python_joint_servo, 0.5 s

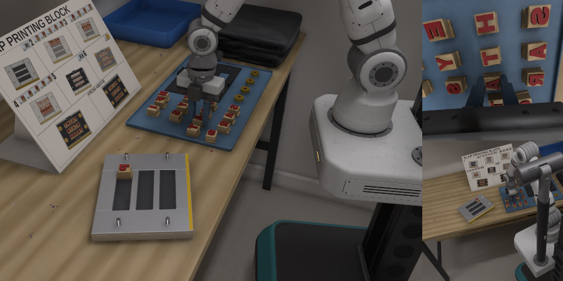R joints -4 24 126 0 29 -69, 475 31 26, 0 0 -100, -96 29 0, 25. Torso joints 434. Camera 397 988 655, 4 -81 -59, -100 -8 5
arm.servo_j([-0.075, 0.425, 2.202, 0.003, 0.509, -1.203])
arm.gripper.move(0.025)
torso.move(0.434)

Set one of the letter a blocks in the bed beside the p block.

arm.servo_j([-0.140, 0.361, 2.115, -0.001, 0.666, -1.184])
arm.gripper.move(0.019)
